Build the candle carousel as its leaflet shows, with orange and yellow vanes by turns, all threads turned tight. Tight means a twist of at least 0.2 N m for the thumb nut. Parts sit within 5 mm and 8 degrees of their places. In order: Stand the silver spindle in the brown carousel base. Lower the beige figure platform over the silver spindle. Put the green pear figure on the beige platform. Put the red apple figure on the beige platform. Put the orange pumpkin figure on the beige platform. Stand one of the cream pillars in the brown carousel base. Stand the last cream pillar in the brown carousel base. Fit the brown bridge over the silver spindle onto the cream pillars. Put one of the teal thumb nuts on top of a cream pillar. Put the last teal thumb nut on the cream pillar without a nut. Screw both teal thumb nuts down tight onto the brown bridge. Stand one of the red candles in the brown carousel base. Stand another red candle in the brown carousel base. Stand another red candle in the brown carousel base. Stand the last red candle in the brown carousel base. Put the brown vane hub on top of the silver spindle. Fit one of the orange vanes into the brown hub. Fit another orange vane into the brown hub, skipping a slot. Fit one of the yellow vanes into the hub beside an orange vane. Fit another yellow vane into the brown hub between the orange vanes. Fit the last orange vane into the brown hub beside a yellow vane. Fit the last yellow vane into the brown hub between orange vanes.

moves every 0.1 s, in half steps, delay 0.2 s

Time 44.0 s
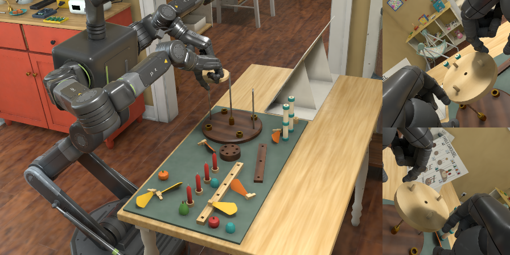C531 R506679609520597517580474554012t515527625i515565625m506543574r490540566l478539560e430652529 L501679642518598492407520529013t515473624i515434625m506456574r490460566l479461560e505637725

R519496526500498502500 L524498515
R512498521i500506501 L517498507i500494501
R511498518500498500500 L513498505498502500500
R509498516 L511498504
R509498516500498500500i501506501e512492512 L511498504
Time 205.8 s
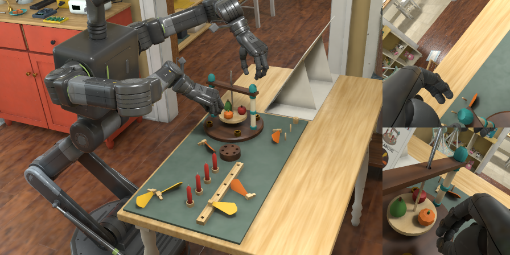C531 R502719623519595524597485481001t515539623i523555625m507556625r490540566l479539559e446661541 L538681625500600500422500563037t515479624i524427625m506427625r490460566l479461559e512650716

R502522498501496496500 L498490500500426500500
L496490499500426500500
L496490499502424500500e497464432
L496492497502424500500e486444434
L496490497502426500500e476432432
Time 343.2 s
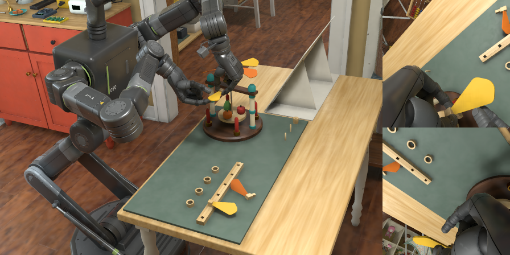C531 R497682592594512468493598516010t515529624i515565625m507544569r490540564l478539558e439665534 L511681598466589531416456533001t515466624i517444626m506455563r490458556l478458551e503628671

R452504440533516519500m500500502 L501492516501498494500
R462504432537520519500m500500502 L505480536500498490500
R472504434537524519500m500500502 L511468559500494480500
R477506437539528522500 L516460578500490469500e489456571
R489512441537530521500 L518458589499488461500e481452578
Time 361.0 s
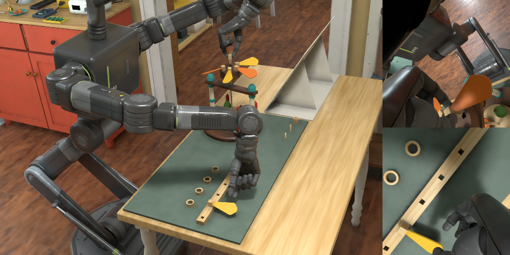C531 R513728526464564432527576559016t515525624i515569626m506544574r490540566l478539559e451669547 L520671646496598479598500482001t515464624i516443625m506455563r490458556l478458551e512645712

L498498498
L496498497
R496496499
hold
hold
R498498500 L498502498502500502500
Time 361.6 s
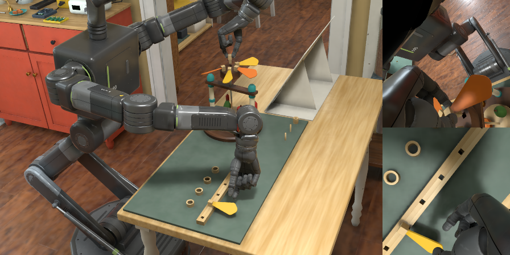C531 R513728526464564432527577559016t515525624i515569626m506544574r490540566l478539559e451668546 L520671646496598479598500482001t515464624i516443625m506455563r490458556l478458551e512645711

L500504498503500505500
L500508498503500505500e502498488
L500508498504500503500
L498510500
L498510500
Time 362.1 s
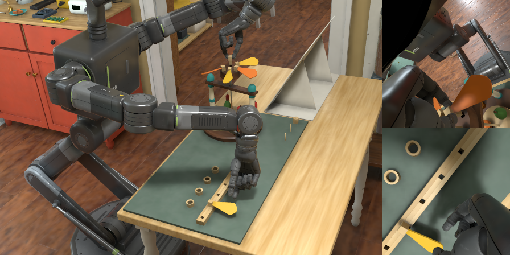C531 R513728526464564432527576559016t515525624i515569626m506544574r490540566l478539559e451668547 L521673645493598481598504482001t515464624i516443625m506455563r490458556l478458551e512645710

L498506500
hold
hold
hold
R492508490 L498502502
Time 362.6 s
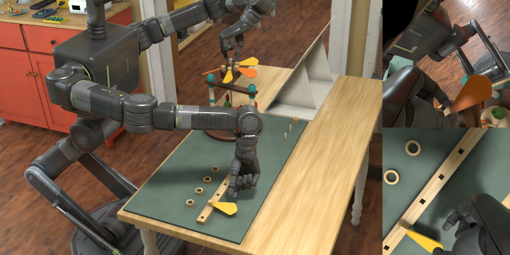C531 R513728526464564432527577559016t515525624i515569626m506544574r490540566l478539559e451668547 L521675645493598481598504482001t515464624i516443625m506455563r490458556l478458551e513646710

R485518481t500502500i500496500 L498508502
R482524474t500504500i500494500 L498512502
R486520477t500504500i500494500 L498510502
R490512486t500504500i501494500
Rt500504500i501494500
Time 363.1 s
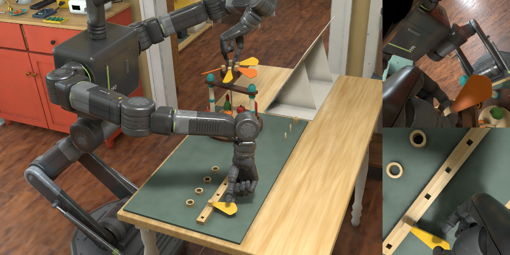C531 R510733521464564432527576559010t515529624i515564626m506544574r490540566l478539559e449671544 L521677646493598482598504482001t515464624i516443625m506455563r490458556l478458551e513647711

Ri501494500
Rt500504500i501494500
Rt500504500i501494500
Rt500504500i501494499
Rt500504500
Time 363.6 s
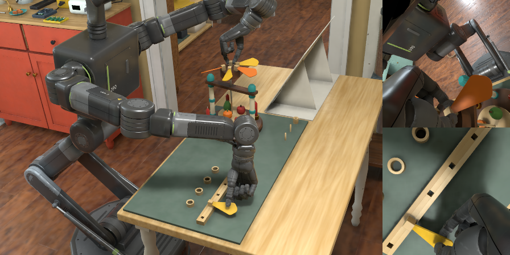C531 R510733521464564432527577559000t515534624i517555626m506544574r490540566l478539559e449671544 L521677646493598481598504482001t515464624i516443625m506455563r490458556l478458551e513647711

Rt500504500
Rt500503499i500497499
Rt500507497i501491497m500500498r500500498l501500498
Rt501512495i502486494m500500497r500500497
Ri502486494m500500497r500500497l501500497
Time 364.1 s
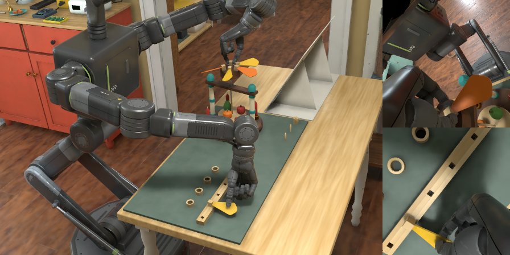C531 R510733521464564432527577559000t515537624i517552625m506544574r490540565l479539559e449671544 L521677646493598481598504482001t515464624i516443625m506455563r490458556l478458551e513647711

Rt501513496m500500497r500500497
R496494499m500500497r500500497l500500498
R496478499m500500497r500500497l500500498
R498462502m500500497r500500497l500500498
R500454502
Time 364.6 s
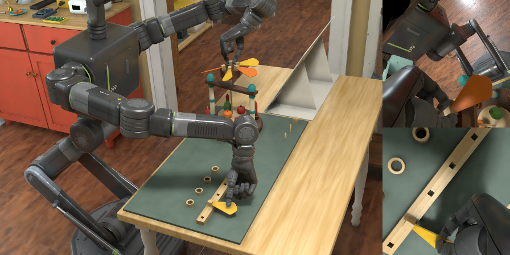C531 R510733521464564432527577559000t516538624i517551625m506544569r490540561l479540555e448671544 L521677646493598481598504482001t515464624i516443625m506455563r490458556l478458551e513647711

R500450502t500504498m500500497r500501498l500501498
R498462502t499501499i504478492m500500497r500501498l500501498
R497472504t499499500m500500497l500501498
R498482502t500503499i504477492m500501498r500501499
R496492497l500501499
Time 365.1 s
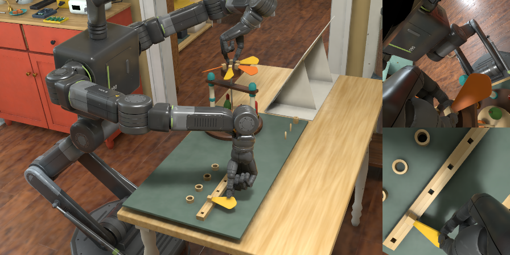C531 R510725521464564432527576559000t516546621i516560628m506544564r490541557l478541552e448666543 L521677646493598481598504482000t516464624i516443625m506455563r490458556l478458551e513647711

R496508499502500500500m500501499r499501499
Rt502507497r499501499
Rr500502499
hold
Rr500501500
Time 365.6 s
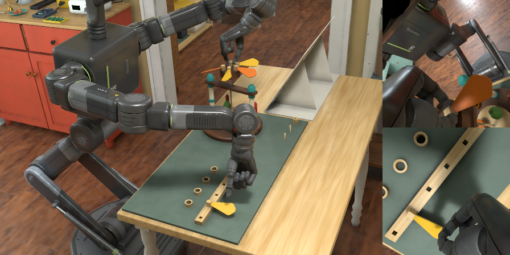C531 R510724521464565433527576559000t515543622i517552625m506545563r490542556l478542551e448666543 L521677646493598481598504482001t515464624i516443625m506455563r490458556l478458551e513647711

Rt501501500i502491497m500500498r499501498l500501498
Rt500497501i501497499m500500501r499500500l501500500
R498496500t500497501m500499503r500499502l501499502
Rm500499504r500498504l501498503
Rt500499500m500499504l500499503 Lt501491497i501509497
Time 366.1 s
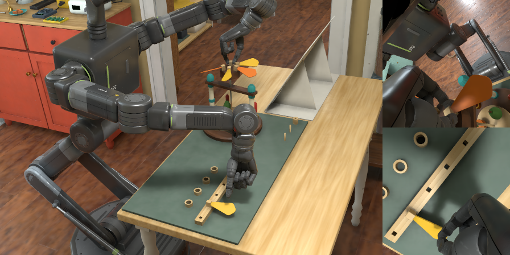C531 R510724521464565433527576559000t515540622i517552626m506545562r490543555l478542550e448666543 L521677646493598481598504482001t515464624i516443625m506455563r490458556l478458551e513647711

Rr500499502 Lt500498499i500502499
Rt500499501i499501500m500499508r500499508l501499506 Lt500501500i500499500
Lt500501500i500499500
Rt500500501 Lt500502500i500498500
hold
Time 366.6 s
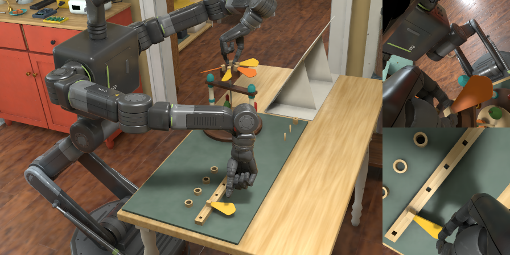C531 R510724521464565433527576559000t515538623i517552625m506543571r490540563l479540557e448666543 L521677646493598481598504482003t515466624i516441625m506455563r490458556l478458551e513647711

Rt500494500i499510500
Rt500491500i498512500 Li499498500m500501503r500501502l500501501
Lt500501500m500502504r500501504l501503503
Ri499505500 Li499498500m500501508l501502505
Li500499500r500501506l500501503
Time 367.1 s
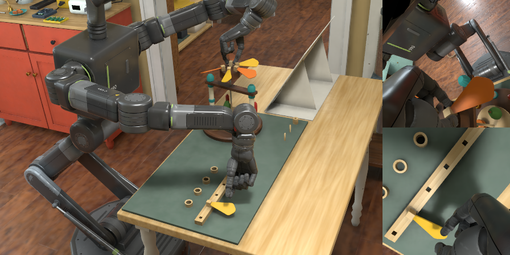C531 R510724521464565433527576559008t515530624i515562625m506543574r490540566l479539559e448666543 L521677646493598481598504482006t515468624i515438625m506456565r490459558l478460553e513647711

Ri500501500 Ll500500502
Lm500500502r500500504l500500502
Lm500500502r500500502
R496486499 L498486502m500500502r500500502l501500502
R496468499 L499468506t500502501i499499500m500500502e493476495
R489446502 L500458508500494500500t500504501i499496500l500500502e490464500
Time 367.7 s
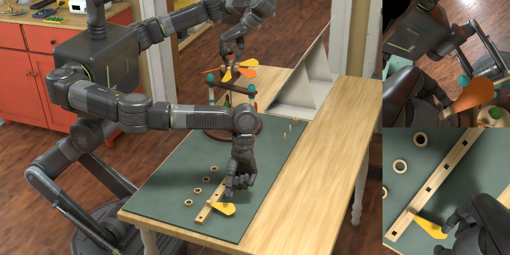C531 R510724521464565433527576559010t515529624i515564625m506543574r490540566l479539559e448666543 L521677646493598481598504482007t515468624i515437625m506457573r490460565l478461557e513647711

R478430508 L499460506504486501500
R459416513 L500466502507472503500i500498500l500500501
R444408516 L501466496509456506500
R433408518 L501466494511442506500
R433418518 L499468494511434504500e487480528
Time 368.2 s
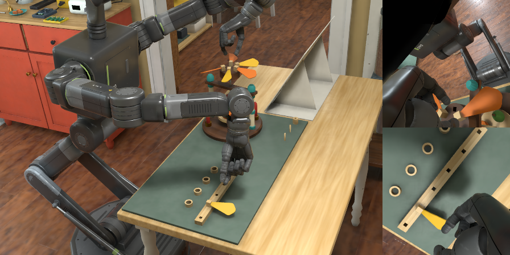C531 R504707523465565432527576559010t515529624i515564625m506543574r490540566l479539559e440655536 L522668647494598484600506498012t515472625i515434625m507457574r490460566l479461560e511641712

R444432516 L500472492511430504500e483480534
R459452513e472464489 L500472490511430504500e481482535
R476472508e482470497 L502472488512430502500e482482531
R489488502e494486501 L502472488510430500500e480478531
L503472486508432500500e478476528
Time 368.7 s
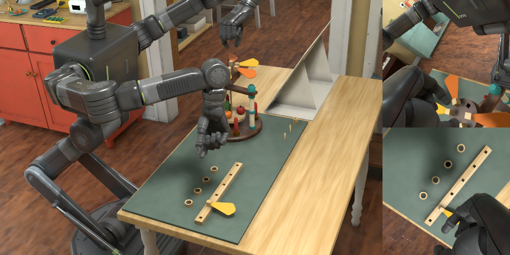C531 R491690526465565432527576559010t515529624i515564625m506543574r490540566l479539559e430647530 L522661645496600491586508551012t515472625i515434625m507457574r490460566l479461560e507637719

L501470486508438500500e477474522
L501472486506450499500e482474511
L500476490504466499500
L499484494502480498500
hold
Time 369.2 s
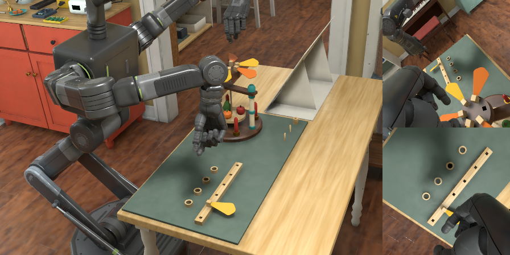C531 R490689527464565433527576559010t515529624i515564625m506543574r490540566l479539559e429646530 L524654642499600499544502590012t515472625i515434625m507457574r490460566l479461560e502630726

L498498500
hold
hold
B500497501
B500489502
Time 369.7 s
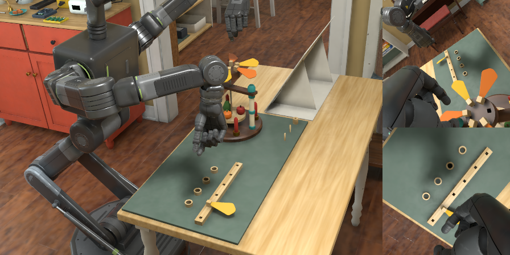C531 R490689527464565433527576559010t515529624i515564625m506543574r490540566l479539559e429646530 L524652641500600500535500594012t515472625i515434625m507457574r490460566l479461560e501629726

B499477504
B499465506
B499456508
B499448509
B499442510
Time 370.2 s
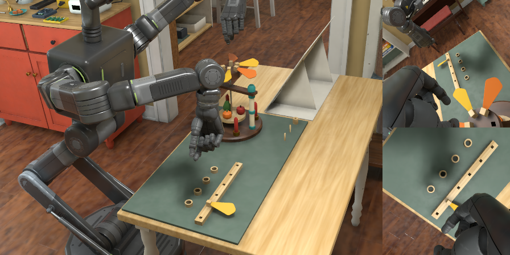C531 R487689518465565432526576559010t515529624i515564625m506543574r490540566l479539559e426646522 L519652633500600499534501594012t515472625i515434625m507457574r490460566l479461560e496629719

B499437512
B498435512
B498435512
B499438511
B499442511
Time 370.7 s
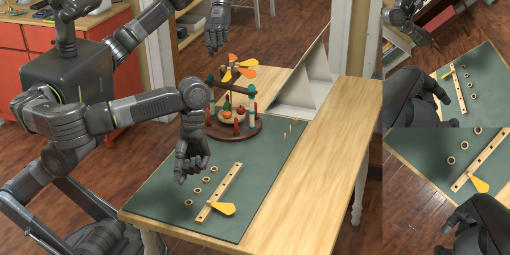C531 R476689490468565431523576560010t515529624i515564625m506543574r490540566l479539559e415646490 L503652606500600500530500595012t515472625i515434625m507457574r490460566l479461560e475629690

B499448510
B499457508
B499466506
B499477504
B500489502
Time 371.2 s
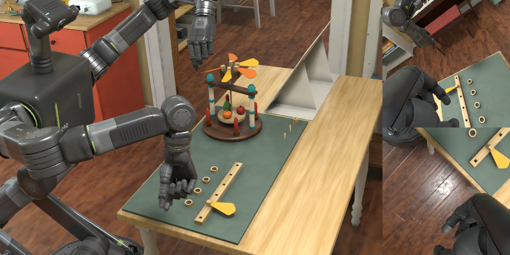C531 R469689469471565430521576561010t515529624i515564625m506543574r490540566l479539559e409646467 L492652586500600500527500596012t515472625i515434625m507457574r490460566l479461560e461629669

hold
hold
hold
hold
hold
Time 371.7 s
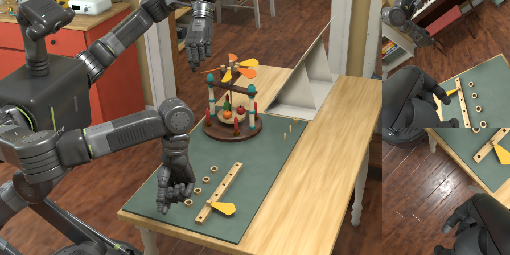C531 R469689468471565429521576561010t515529624i515564625m506543574r490540566l479539559e408646465 L492652585500600500526501597012t515472625i515434625m507457574r490460566l479461560e460629667

hold
hold
hold
L498512487
L499530471500502500500
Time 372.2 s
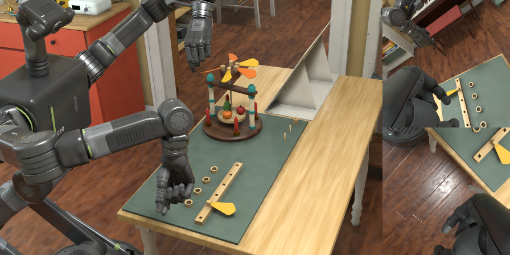C531 R469689468471565430521576561010t515529624i515564625m506543574r490540566l479539559e408646465 L492652584500600500526500596012t515472625i515434625m507457574r490460566l479461560e460629667

L503550452
L504566438500504500500
L504578427500506502500e529516455
L505584422498508502500e533520443
L505586420498508500500e534526437
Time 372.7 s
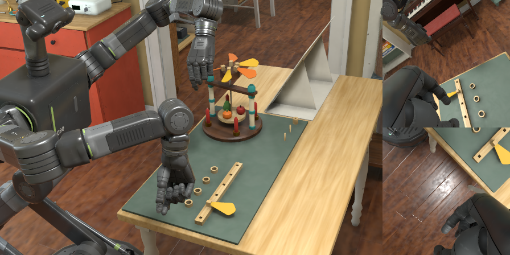C531 R469689468471565430521576561010t515529624i515564625m506543574r490540566l479539559e408646465 L493667571499600500529500596012t515472625i515434625m507457574r490460566l479461560e466632659

L505588420498508500500e535534431
L505586420498508502500e532538429
L507588420498508502500e531546422
L507590420498508502500e525550419
L506588424498508500500e520550418
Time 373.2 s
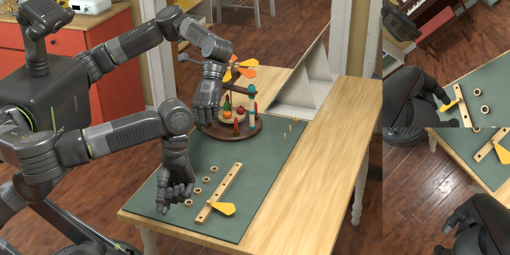C531 R469689468471565430521576561010t515529624i515564625m506543574r490540566l479539559e408646465 L495691549497600499537502593012t515472625i515434625m507457574r490460566l479461560e475641640

L504590425498508500500e513556419
L504590427498508500500e507562418
L504588436498506500500e503566421
L504582446498504500500e499570433
L502562466498502500500e498560457
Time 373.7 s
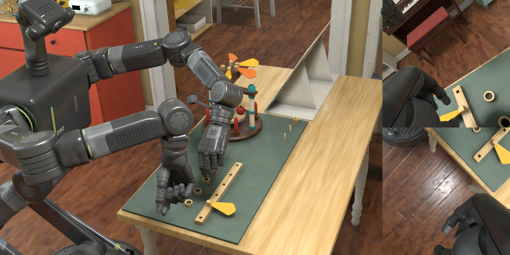C531 R469689467471565430521576561010t515529624i515564625m506543574r490540566l479539559e408646465 L497716529496600499544503590012t515472625i515434625m507457574r490460566l479461560e478656618

L499544484498502500500
L497520495
hold
L499498504
hold
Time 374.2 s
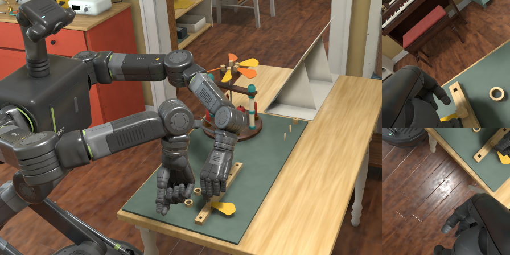C531 R469689467471565430521576561010t515529624i515564625m506543574r490540566l479539559e408646465 L497726524495600498545504589012t515472625i515434625m507457574r490460566l479461560e478665612

L500500502
L498510502
L498522502t500495500i500503500
L498528502t500493500i500505500
L498524502t500493500i500505500
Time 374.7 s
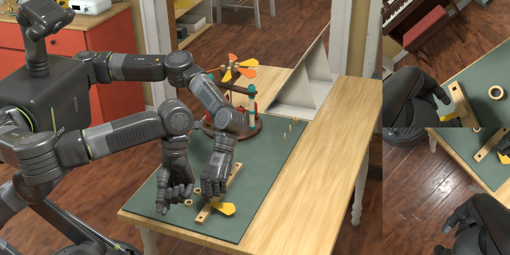C531 R469689467471565430521576561010t515529624i515564625m506543574r490540566l479539559e408646465 L497729524496600498545504589011t515471625i515435625m507457574r490460566l479461560e478667612

L496514501t500494500i500505500
L498504502t500494500i500505500
Lt500498499
Lt501494498i501505498r500500499l500500499
Lt502489496i502511496m500500497r500500497l500500498
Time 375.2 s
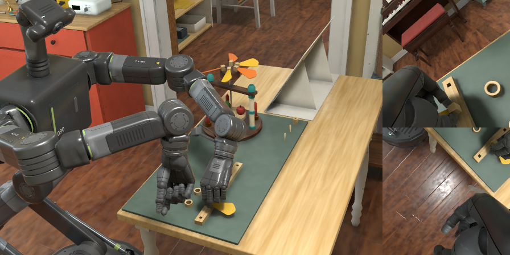C531 R469689467471565430521576561010t515529624i515564625m506543574r490540566l479539559e408646465 L497733523496600498545504589001t515464625i515440626m507457574r490460566l479461560e477670611

Lt502484494i503514494l501500497
Li502513495m500500497r500500497
L497494504i502514495m500500497r500500497l501499497
L497478504m500500497r500500497
L500462502m500500497r500500497l500500498
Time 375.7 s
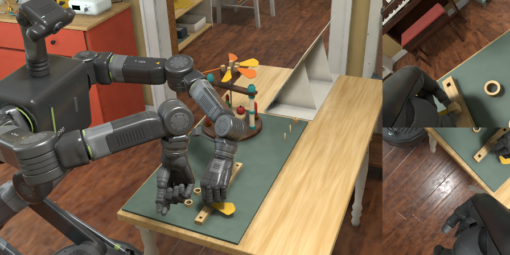C531 R469689467471565430521576561010t515529624i515564625m506543574r490540566l479539559e408646465 L497733523496600498545504589000t515462624i516441625m507456571r490460563l479461557e477670611

L500454502m500500497r500500497l500500498
L498458502
L498474502m500500497r499499498l500499498e498482498
hold
Lm500500497r500499498
